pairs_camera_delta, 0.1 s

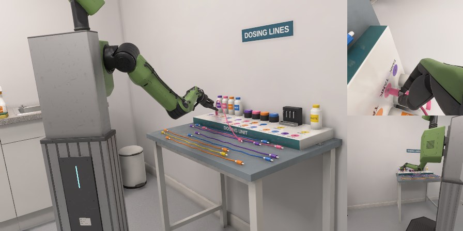R 257 -40 1787, 86 46 22, -16 -17 97, 1, tips 15 33 124, 17 53 126, 7 44 74, -10 40 66. Base. Camera 1220, -9 -98 -19

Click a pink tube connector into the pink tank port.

position x=+3 y=+2 z=+1 rotation rx=+0.0 ry=+0.1 rz=+0.0 grip=-1 thumb thumb_x=+2 thumb_y=+20 thumb_z=-6 index index_x=+3 index_y=-16 index_z=-8 middle middle_x=+0 middle_y=+0 middle_z=-2 ring ring_x=+0 ring_y=+0 ring_z=-2
